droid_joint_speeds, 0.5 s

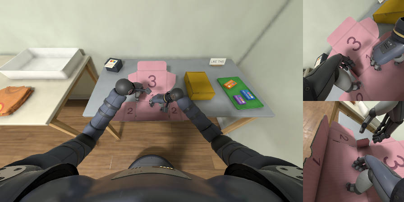R joints 24 19 -37 96 44 -70 -23, 497 -36 777, 1 1 -100, 49 87 1, 52, tips 15 13 124, 21 82 125, 4 80 125, -13 81 122, -28 83 109. L joints 26 15 -34 113 13 -91 28, 520 76 878, 1 -3 -100, -98 21 -2, 52, tips 15 -14 125, 21 -80 125, 4 -80 125, -13 -81 121, -27 -83 109. Torso joints 692. Base. Head 0 55. Camera 120 0 1392, 57 0 -82, 0 -100 0

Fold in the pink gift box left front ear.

[0.00, 0.00, 0.00, 0.00, 0.00, 0.00, 0.00, 0.50, 0.000, 0.000, 0.000, 0.000, 0.000, 0.000, 0.000, 0.000, 0.000, 0.000, 0.000, 0.000, 0.000, 0.000, 0.000, -0.73, 0.58, 0.35, 0.58, 0.19, 0.76, -0.22, 0.46, 0.000, 0.000, 0.000, 0.000, 0.000, 0.000, 0.000, 0.000, 0.000, 0.000, 0.000, 0.000, 0.000, 0.000, 0.000, 0.000, 0.000, 0.000, 0.000, 0.00, 0.00]
